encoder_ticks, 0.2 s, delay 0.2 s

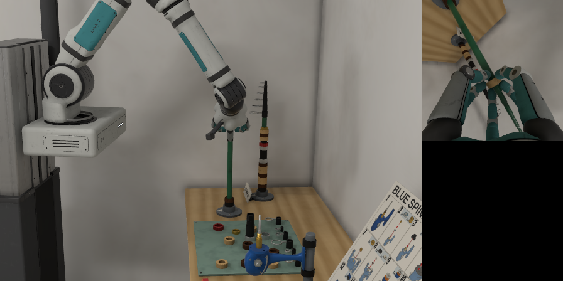R joints -1 26 120 67 63 -141, 497 217 286, -5 82 -57, -4 57 82, 25, tips 0 -20 145, 20 -7 146, 13 16 146, -13 17 146, -20 -6 146. Torso joints 744. Camera 629 -1504 681, -11 96 -25, 99 11 1
2033,2348,3411,2812,2765,440,25,0,-20,145,20,-7,146,13,16,146,-13,17,146,-20,-6,146,744

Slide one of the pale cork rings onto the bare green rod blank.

2017,2438,3399,2833,2691,374,12,0,-20,145,19,-6,146,12,14,145,-11,15,145,-19,-6,146,744
